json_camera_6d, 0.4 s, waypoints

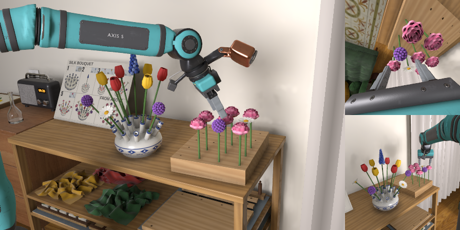R 136 -16 1049, 48 79 37, -19 -32 93, 66. Base. Camera 570, -6 -94 -34
{"arm": {"position": [0.136, -0.016, 1.049], "rotation": [-0.856, 0.516, 0.003, -0.190, -0.322, 0.928], "gripper": 0.066}, "base": [0.000, 0.000, 0.000]}

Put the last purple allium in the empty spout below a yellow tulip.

{"arm": {"position": [0.137, -0.013, 1.050], "rotation": [-0.857, 0.516, 0.005, -0.186, -0.318, 0.930], "gripper": 0.066}, "base": [0.000, 0.000, 0.000]}
